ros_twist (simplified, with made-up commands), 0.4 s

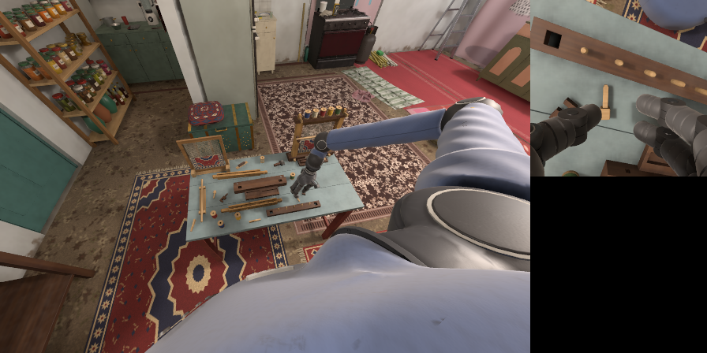R 538 -438 107, -3 16 -99, -6 99 16, 33, tips 0 -29 176, 15 27 178, -15 27 178. Base. Head -23 53. Camera 123 -39 999, 54 -23 -81, -40 -92 0

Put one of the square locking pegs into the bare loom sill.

twist: {linear: {x: 0.024, y: -0.001, z: -0.018}, angular: {x: -0.11, y: -0.03, z: 0.12}}
gripper: {position: 0.034}
thumb: {thumb_x: 0.000, thumb_y: 0.000, thumb_z: 0.000}
index: {index_x: 0.000, index_y: 0.000, index_z: 0.000}
middle: {middle_x: 0.000, middle_y: 0.000, middle_z: 0.000}
cmd_vel: {linear: {x: 0.000, y: 0.000}, angular: {z: 0.000}}
head: {pan: 0.00, tilt: 0.00}
